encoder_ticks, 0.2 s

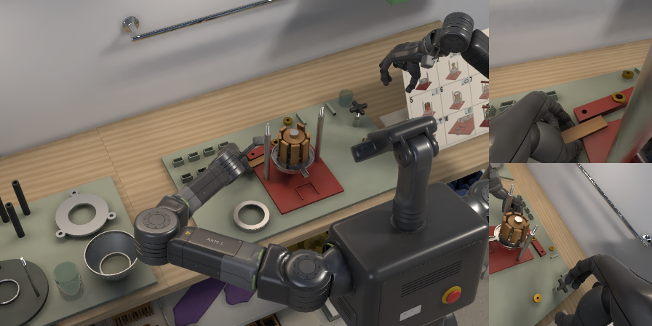R joints 108 63 -59 109 96 -90 18, 460 -259 283, 0 0 -100, 87 50 0, 43, tips 15 18 124, 23 76 125, 6 76 125, -9 40 66, -21 39 59. L joints 99 48 -104 105 53 -37 91, 576 111 29, 4 -51 -86, -100 -6 -2, 8, tips 15 -31 124, 15 -64 125, 6 -44 67, -10 -41 60, -21 -40 55. Torso joints 190. Base. Camera -571 635 1434, 61 -28 -74, -42 -91 -1
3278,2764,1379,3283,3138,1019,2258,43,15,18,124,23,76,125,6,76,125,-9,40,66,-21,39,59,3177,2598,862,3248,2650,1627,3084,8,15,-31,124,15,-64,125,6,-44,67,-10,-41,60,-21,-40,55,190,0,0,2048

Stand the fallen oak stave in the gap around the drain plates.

3278,2764,1379,3283,3138,1019,2258,43,15,18,124,23,76,125,6,76,125,-9,40,66,-22,39,60,3181,2599,863,3250,2655,1624,3082,0,16,-37,123,16,-58,124,6,-44,67,-11,-41,60,-21,-40,55,190,0,0,2048
